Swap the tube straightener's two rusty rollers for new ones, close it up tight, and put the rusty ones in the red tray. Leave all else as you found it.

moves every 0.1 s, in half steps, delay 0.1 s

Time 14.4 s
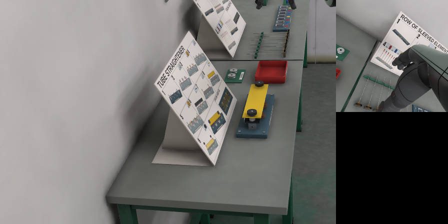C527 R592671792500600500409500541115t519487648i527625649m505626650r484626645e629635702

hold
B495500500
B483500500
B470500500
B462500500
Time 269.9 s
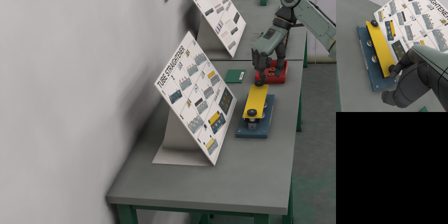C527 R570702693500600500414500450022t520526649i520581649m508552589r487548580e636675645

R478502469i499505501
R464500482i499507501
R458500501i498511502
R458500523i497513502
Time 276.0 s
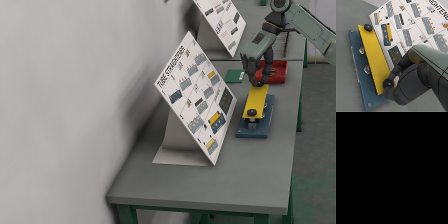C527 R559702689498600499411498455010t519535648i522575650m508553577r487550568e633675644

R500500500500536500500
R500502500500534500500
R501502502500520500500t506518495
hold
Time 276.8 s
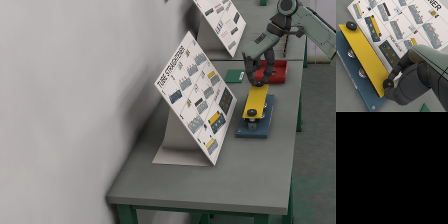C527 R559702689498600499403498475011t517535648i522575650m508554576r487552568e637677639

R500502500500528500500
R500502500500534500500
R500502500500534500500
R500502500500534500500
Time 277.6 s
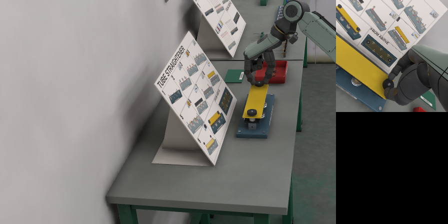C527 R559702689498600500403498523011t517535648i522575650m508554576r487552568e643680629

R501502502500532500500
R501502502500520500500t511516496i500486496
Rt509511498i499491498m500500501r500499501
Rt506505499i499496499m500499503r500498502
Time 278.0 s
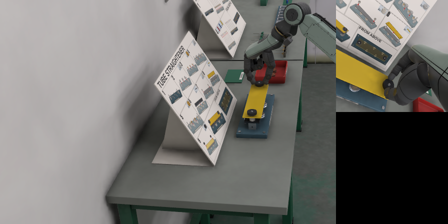C527 R559701689498600500407498537009t520536648i521574650m508554576r487552568e644680626

Rm500499505r500498504
Rt499502499m500499505r500499504
Rm500500504r500499504
hold
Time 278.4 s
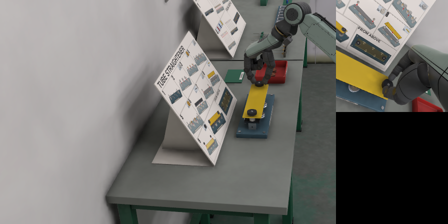C527 R559701689498600501407498537008t522536648i521574650m509552582r487550572e644680626

hold
R500500500500500500500
hold
Rt499504500i500496499m500500501r500500501
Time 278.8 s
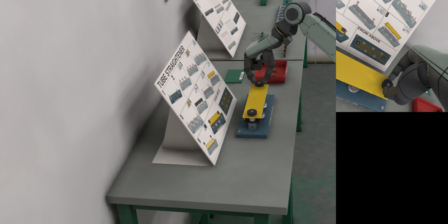C527 R559701689498600501407498537007t522537648i521573649m509553583r487549574e644680626

R500502500t498505500i500495499
R500500500t499506499i501494499r500500499
Rt499507498i501493498m500500499
Rt499508498i501493498
Rt500507498i501493498m500500498r500501499
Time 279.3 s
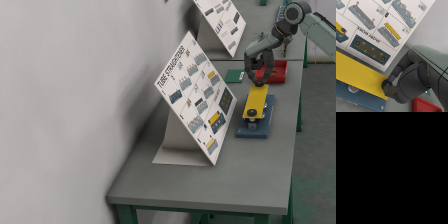C527 R559701689498600501407498537000t521542647i522569649m509553583r487549573e644680626

hold
Rt499500500i500500499m499500501r500500501
Rt499490501i499511501m499499504r500499505
Rt499484501i498517501m500498505r500499506
Rt499482502i498516502m500499505r500499506
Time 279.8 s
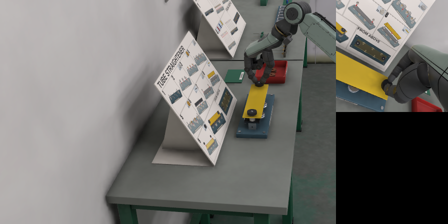C527 R559701689498600501407498537001t521542647i522571648m508552583r487549574e644680626

Rt499485501m500500503
Rt500495501m500501502
Rt500501500m500501502
hold
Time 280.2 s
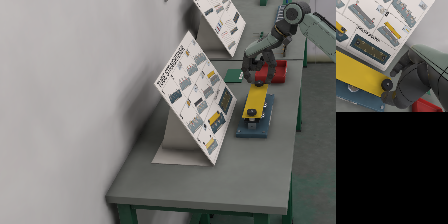C527 R559701689498600501407498537027t519524649i520587650m508552589r487548580e644680626

Rt500502500
R500496500
R500480500
R504464498t500499500i500501500
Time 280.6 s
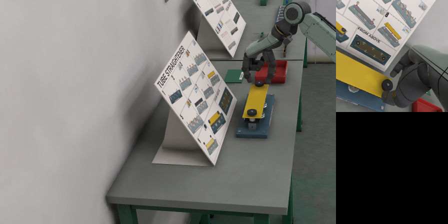C527 R559699689498600501407498537025t519525649i520587650m508552589r487548580e644680627

R513454496499496498500t500495500i500504500
R523450493499492498500t500492500i500508500
R534448492499488498500t500490500i500510500
R541448488498486496500t500490500i500510500
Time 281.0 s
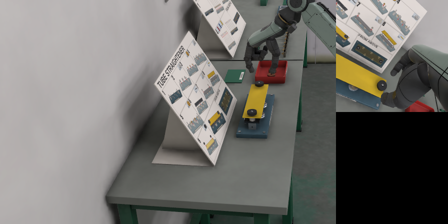C527 R562690688498600501406498533033t519520649i520593650m508552590r487548580e643680629

R535456489498488496500
R526468494499490498500t500496500
R514484497499494498500
hold
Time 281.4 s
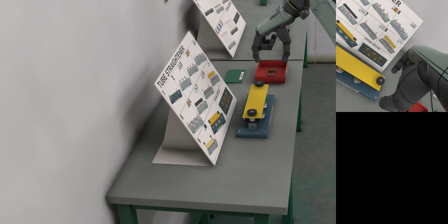C527 R570681686499600500403499525046t519512649i520601650m508552590r487548580e642679632

hold
hold
hold
hold
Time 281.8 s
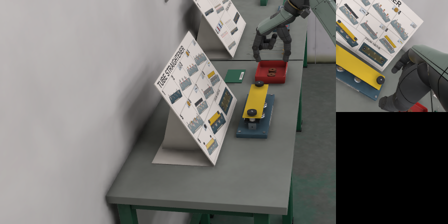C527 R570681686500600500403500525046t519511649i520601650m508552590r487548580e641679632

hold
hold
hold
hold
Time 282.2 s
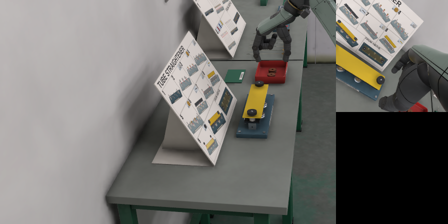C527 R570681686500600500403500525046t519511649i520601650m508552590r487548580e641679632

hold
hold
hold
hold
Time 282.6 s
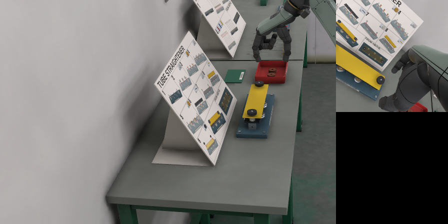C527 R570681686500600500403500525046t519511649i520601650m508552590r487548580e641679632

done
